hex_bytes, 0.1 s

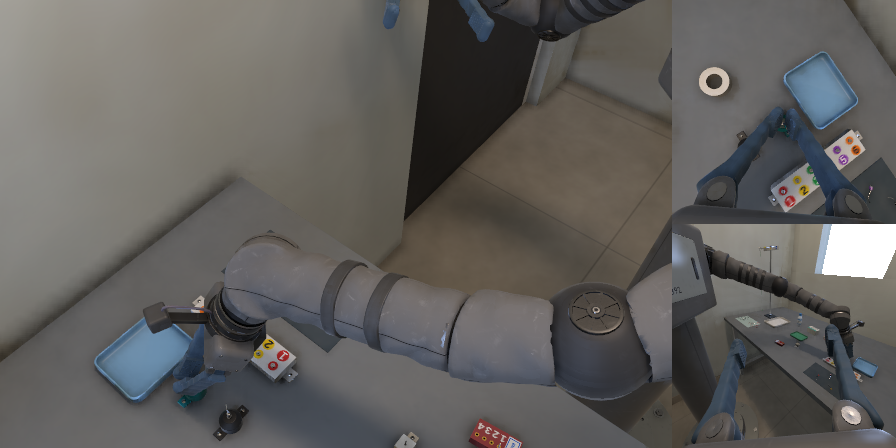R 139 515 785, 11 7 -99, -96 -23 -12, 124. L -201 795 391, -49 87 -6, -13 0 99, 4. Camera 831, 0 77 64, 100 1 0

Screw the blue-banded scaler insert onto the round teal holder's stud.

8008008008008008000008018038007CC7F7857FFF
